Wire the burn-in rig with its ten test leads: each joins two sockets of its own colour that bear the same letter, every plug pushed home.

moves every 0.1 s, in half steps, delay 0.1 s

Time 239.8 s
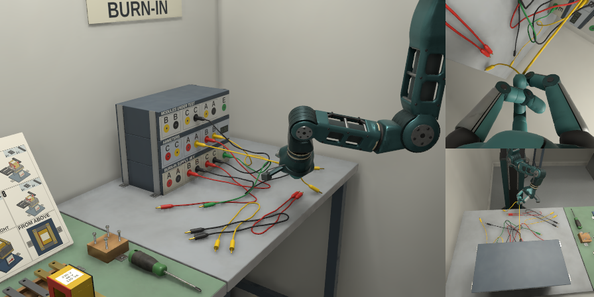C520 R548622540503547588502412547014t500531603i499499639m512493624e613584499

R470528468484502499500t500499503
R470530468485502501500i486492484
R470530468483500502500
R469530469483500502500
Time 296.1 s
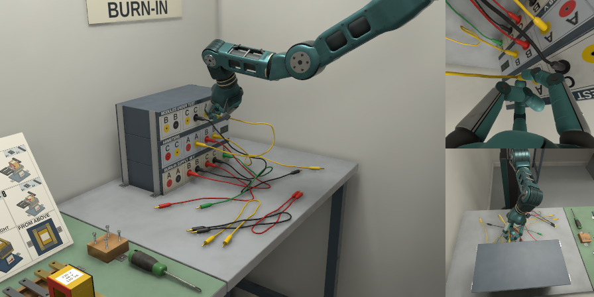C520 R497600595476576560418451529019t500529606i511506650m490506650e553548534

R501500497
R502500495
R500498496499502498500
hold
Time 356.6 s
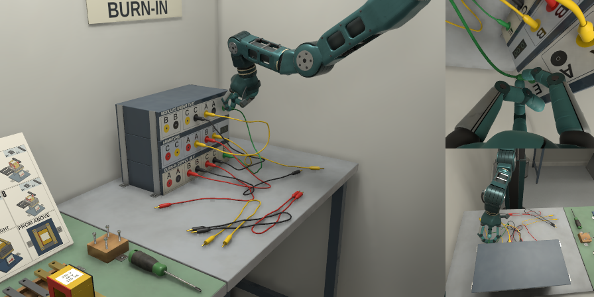C520 R509600618467580550424446536020t500530606i511507649m490506649e562549550

Ri512507499m489506498
Ri503502503m495503503
Ri498499504m501500505
Ri495497504m504498504
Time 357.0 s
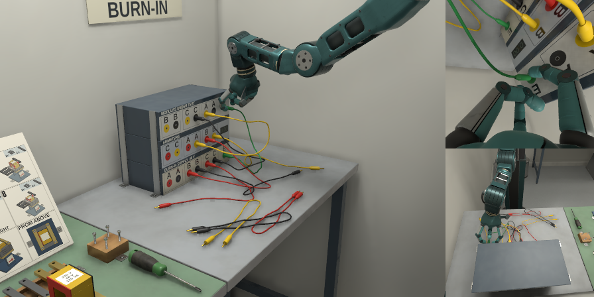C520 R508600618467580550424446536037t500530606i522513650m479512648e562549550

Rm504498502
Rm502499501
hold
hold
R513504494504496509500
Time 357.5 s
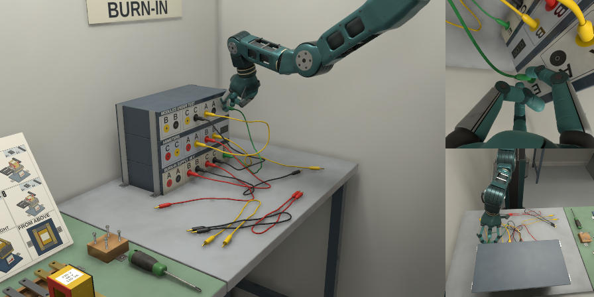C520 R508600618467580550424446536030t500530606i517510652m482510652e562549550

R525508487511494517500
R521508489509494513500
R509500496504498504500
R500500500
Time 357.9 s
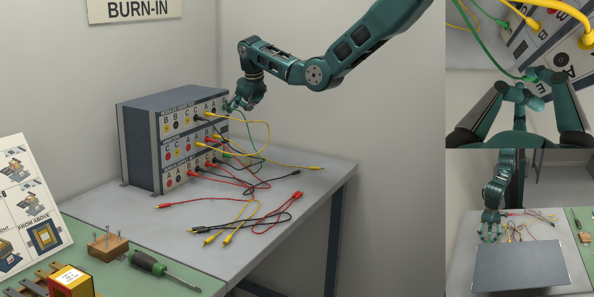C520 R511601616458574553428438530030t500530606i517510652m482510652e568558545

hold
Ri492495500m509495500
Ri478488487m521488488
Ri478487486m522487486
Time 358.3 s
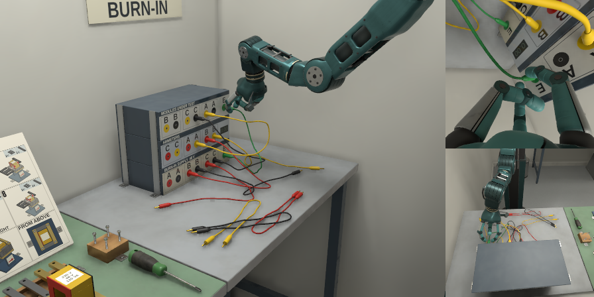C520 R511601616459574553428438530028t500529606i516509653m484509652e568559545

Ri479488484m521488484
Ri479488484m520488484
hold
hold
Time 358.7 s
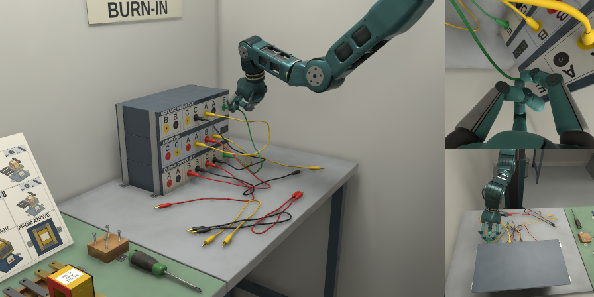C520 R511601616459574553428438530016t500529606i508505649m492505649e568558545

hold
hold
hold
hold
